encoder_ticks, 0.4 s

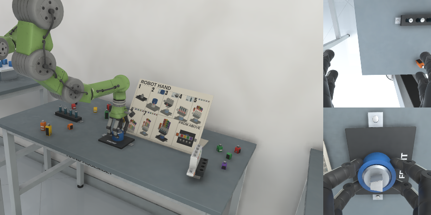R joints 2 -9 45 53 146 107 -39, 489 -209 801, 1 0 -100, -100 -5 -1, 39, tips 19 -28 146, 18 27 146, -18 27 146, -18 -28 146. L joints 22 -23 87 49 60 -148 128, 448 349 1012, 0 0 -100, 0 -100 0, 126, tips 18 74 147, 18 -74 147, -18 -74 147, -18 74 147. Torso joints 790. Base. Camera -537 -1007 1442, 82 45 -35, 51 -86 9
2069,1943,2563,2648,3711,3268,1607,39,19,-28,146,18,27,146,-18,27,146,-18,-28,146,2302,1785,3035,2609,2734,361,3503,126,18,74,147,18,-74,147,-18,-74,147,-18,74,147,790,0,0,2048

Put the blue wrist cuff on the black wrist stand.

2069,1945,2563,2647,3711,3267,1607,42,19,-29,146,18,28,146,-18,29,146,-18,-29,146,2259,1852,2969,2585,2714,370,3429,105,18,60,147,18,-59,147,-18,-59,147,-18,59,147,790,0,0,2048
